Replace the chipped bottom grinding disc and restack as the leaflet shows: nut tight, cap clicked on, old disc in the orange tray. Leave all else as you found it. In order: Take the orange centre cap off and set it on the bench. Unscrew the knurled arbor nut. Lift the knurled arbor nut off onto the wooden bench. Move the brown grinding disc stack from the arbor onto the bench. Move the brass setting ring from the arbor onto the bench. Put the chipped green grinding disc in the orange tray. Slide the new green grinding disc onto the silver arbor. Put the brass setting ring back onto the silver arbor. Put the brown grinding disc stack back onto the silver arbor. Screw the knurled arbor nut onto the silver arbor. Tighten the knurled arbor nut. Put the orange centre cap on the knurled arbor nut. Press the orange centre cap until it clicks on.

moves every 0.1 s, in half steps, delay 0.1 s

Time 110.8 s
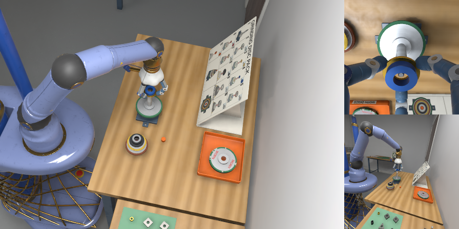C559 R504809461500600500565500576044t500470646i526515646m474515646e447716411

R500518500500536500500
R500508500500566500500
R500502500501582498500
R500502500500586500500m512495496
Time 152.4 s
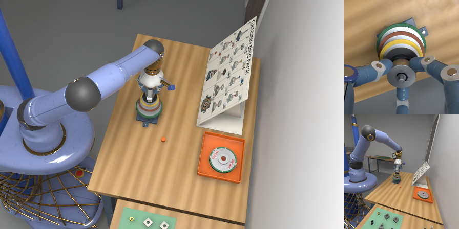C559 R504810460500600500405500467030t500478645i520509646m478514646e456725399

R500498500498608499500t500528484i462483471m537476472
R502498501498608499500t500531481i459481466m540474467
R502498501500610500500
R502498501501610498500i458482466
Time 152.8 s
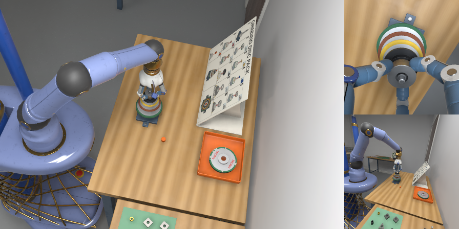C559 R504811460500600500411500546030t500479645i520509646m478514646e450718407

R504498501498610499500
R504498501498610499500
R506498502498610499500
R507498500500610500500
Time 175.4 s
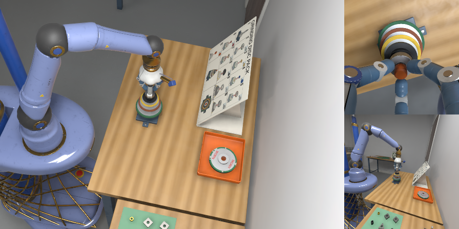C559 R504806461500600500412500452022t500480647i516508646m483509646e434711434

R500476500
R500476500
R502482501
hold
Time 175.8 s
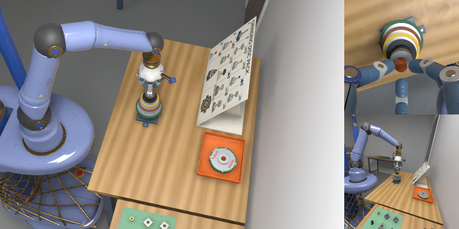C559 R504801461500600500412500452023t500480647i517510646m483510646e432711433

hold
hold
Rt500505500i496498500m504498500
hold
Rt500505500i496498500
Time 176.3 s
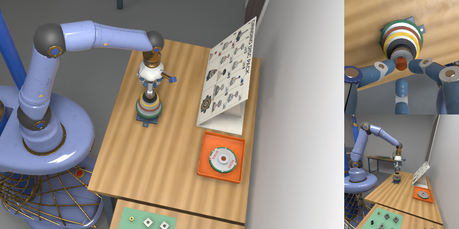C559 R504801461500600500412500452020t500483647i516509646m484509646e432711433

Rt500505500i496498500m504498500
Rt500505500i496498500m504498500
Rt500505500i496498500m504498500
Rt500505500i496497500m504498500
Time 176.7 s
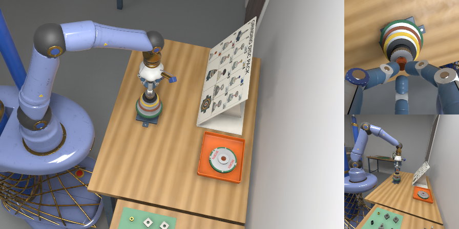C559 R504801461500600500412500452009t500489647i511507647m489507646e432711433

Rt500505500i496497500m504498500
Rt500505500i496497500m504497500
Ri495497500m504497500
R500502500m504497500
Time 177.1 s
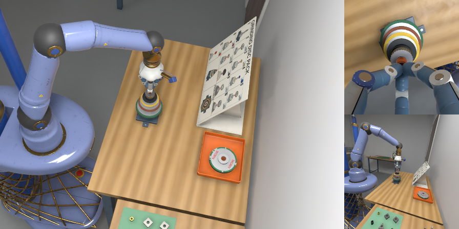C559 R504801461500600500412500452001t500493647i508505647m492505647e432711433

R500508500t500506497i494496496m505497497
R500512500t500506497i494496496m506496496
R500512500
R498510499t500507497i493496497
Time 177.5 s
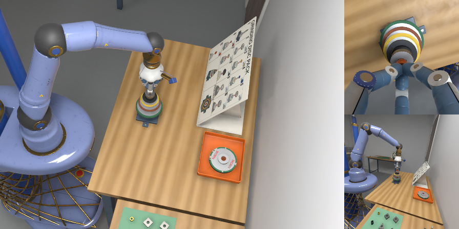C559 R504802461500600500412500452000t500494647i507504647m493504647e433711433

R499514502
R500514500
Rt500509496i490494495m508495496
hold
hold
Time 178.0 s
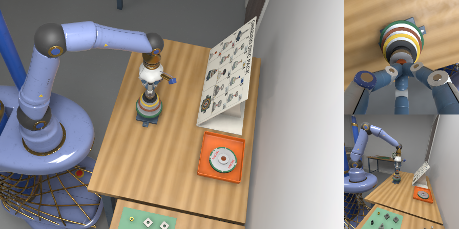C559 R504803461500600500412501452000t500494648i507504648m493504647e433711433

R499490502t500504497i494496496m505497497
R496464502t500488500i509505499m491505500
R485432504t500472500i525514500m475514500e468490496
R472416504t500469500i530517500m470517500e456486500
R462436507t500474499e454488501
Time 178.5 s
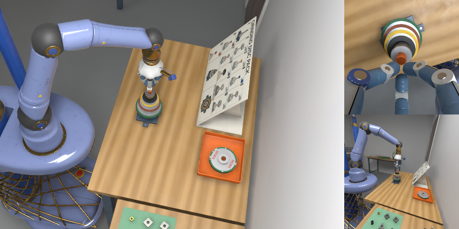C559 R503795461500600500412500453016t500483648i514508647m486508647e429710433

R460464508e458492504
R460478508e460494508
R460478508e460494508
R459480509e460496511
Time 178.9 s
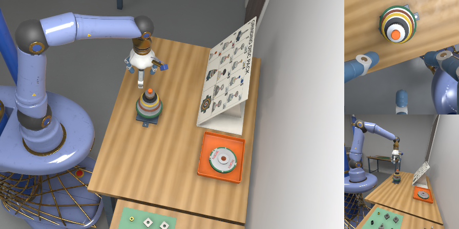C559 R493785463500600501412501452069t500457647i537521647m463521647e417707433

R461482509e461498509
R474486506e474498506
Re488500506
hold
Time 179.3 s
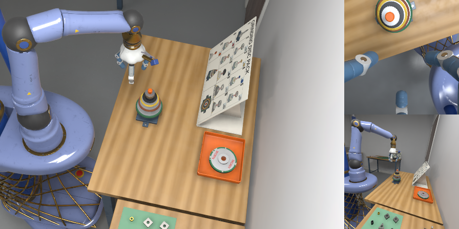C559 R487781465500600501412501452070t500457647i537521647m463522647e412707433

hold
hold
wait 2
R500502500
hold
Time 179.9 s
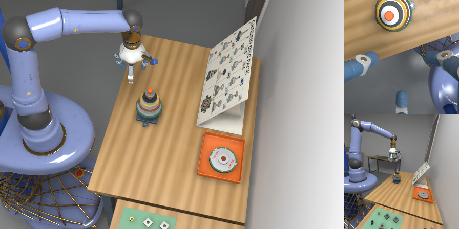C559 R487781465500600500412500452070t500457647i537521647m463522647e412707434

hold
hold
hold
hold
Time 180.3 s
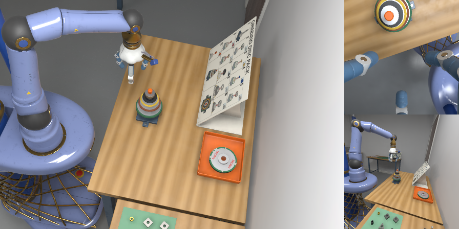C559 R487782465500600500412500452070t500457647i537521647m463522647e412707434

hold
hold
hold
hold
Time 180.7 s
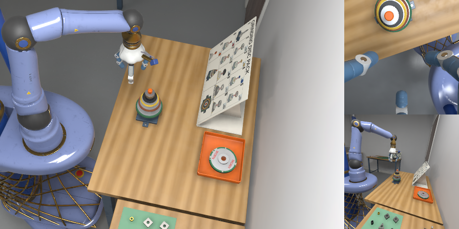C559 R487782465500600500412500452070t500457647i537521647m463522647e412707434

done
